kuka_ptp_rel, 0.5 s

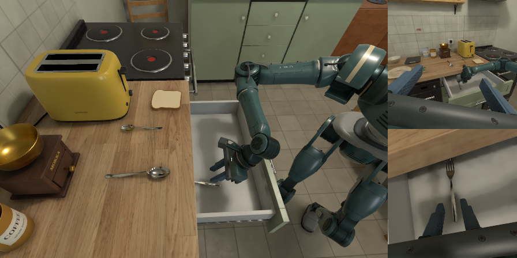R joints 66 61 -74 108 -137 91 95, 509 -380 76, 38 -43 -82, -76 -65 -1, 31. L joints 57 23 -3 136 -100 83 2, 362 76 447, 44 -89 -9, -88 -40 -25, 110. Torso joints 302. Camera 791 -237 697, -48 -41 -78, -67 74 2

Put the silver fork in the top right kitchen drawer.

R: PTP_REL {A1 -2.89, A2 -3.53, A3 0.78, A4 -15.18, A5 5.00, A6 -7.19, A7 -4.26}
R: GRIP(26.9)
L: PTP_REL {A1 -0.02, A2 0.02, A3 0.05, A4 0.02, A5 0.04, A6 0.00, A7 0.00}
